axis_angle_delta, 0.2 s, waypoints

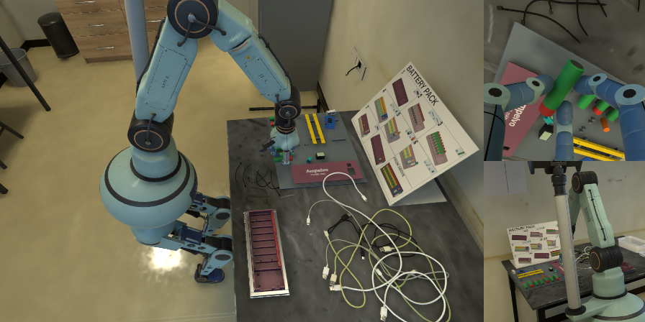R 362 4 87, 2 6 -100, -1 100 6, 23, tips 0 -21 146, 16 10 146, -17 10 145. Base. Camera 213 -659 880, 1 64 -77, 100 -6 -5

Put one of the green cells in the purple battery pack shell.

position: -2.9 -5.6 0.3; rotation: 0.97 -0.25 0.05 5.2; gripper: 0.7; thumb: 0.0 0.5 -0.2; index: -0.4 -0.3 -0.2; middle: 0.4 -0.2 -0.2
base: 0.0 0.0 0.0
